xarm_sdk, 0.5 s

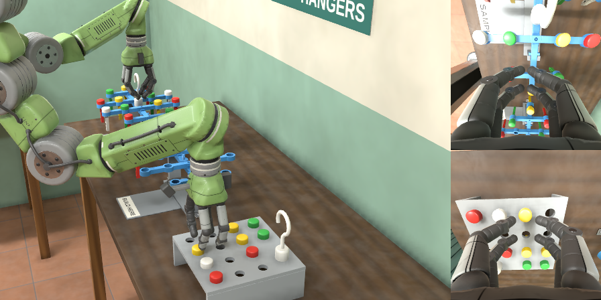R 422 -382 931, 0 0 -100, -1 100 0, 31, tips 18 -23 147, 18 24 146, -18 23 146, -18 -24 146. L 471 328 1010, -1 0 -100, 100 1 -1, 3, tips 18 9 147, 18 -9 147, -18 -10 147, -18 10 147. Base. Camera 76 -1335 1584, 34 84 -41, 93 -38 0
right.set_servo_cartesian([421.5, -382.0, 930.9, 179.9, -0.1, -179.7])
right.set_gripper_position(209)
right.move_thumb(18.5, -23.5, 146.8)
right.move_index(18.4, 23.6, 146.4)
right.move_middle(-18.4, 23.2, 146.2)
right.move_ring(-18.4, -23.6, 146.2)
left.set_servo_cartesian([470.6, 328.5, 1010.0, -179.7, -0.1, 90.6])
left.set_gripper_position(19)
left.move_thumb(18.4, 9.4, 146.6)
left.move_index(18.4, -9.3, 146.9)
left.move_middle(-18.4, -9.6, 146.5)
left.move_ring(-18.4, 9.8, 146.6)
base.move(0.0, 0.0, 0.0)

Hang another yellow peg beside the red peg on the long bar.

right.set_servo_cartesian([420.0, -382.5, 907.8, 180.0, -0.1, -179.7])
right.set_gripper_position(50)
right.move_thumb(18.5, -16.9, 146.8)
right.move_index(18.4, 16.1, 146.4)
right.move_middle(-18.4, 15.8, 146.3)
right.move_ring(-18.4, -16.0, 146.2)
left.set_servo_cartesian([470.5, 328.6, 1010.0, -179.7, -0.1, 90.6])
left.set_gripper_position(18)
left.move_index(18.4, -9.2, 146.9)
left.move_middle(-18.4, -9.5, 146.6)
left.move_ring(-18.4, 9.5, 146.7)
base.move(-0.1, 0.0, 0.0)
